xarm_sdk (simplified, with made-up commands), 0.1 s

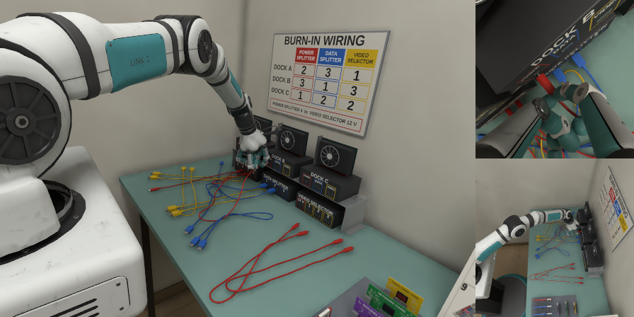R 754 411 917, 44 -4 -90, -90 8 -44, 39, tips 0 28 100, 7 1 144, 16 22 108, -16 22 108, -8 2 145. Base. Camera 111 -306 1305, 56 75 -36, 81 -58 6
arm.set_servo_cartesian([754.0, 410.9, 917.4, -154.1, -0.3, -95.1])
arm.set_gripper_position(210)
arm.move_thumb(0.0, 28.0, 100.0)
arm.move_index(7.4, 1.0, 144.3)
arm.move_middle(15.8, 22.1, 108.1)
arm.move_ring(-16.2, 21.9, 108.0)
arm.move_little(-7.8, 1.9, 144.6)
base.move(0.0, 0.0, 0.0)

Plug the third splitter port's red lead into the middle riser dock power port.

arm.set_servo_cartesian([767.0, 410.4, 920.0, -153.4, 0.1, -95.1])
arm.set_gripper_position(209)
arm.move_thumb(0.0, 27.8, 99.7)
arm.move_index(-2.0, -2.0, 142.4)
arm.move_middle(15.7, 22.1, 108.2)
arm.move_ring(-16.3, 22.0, 108.0)
arm.move_little(4.1, -3.9, 141.2)
base.move(0.2, 0.0, 0.0)
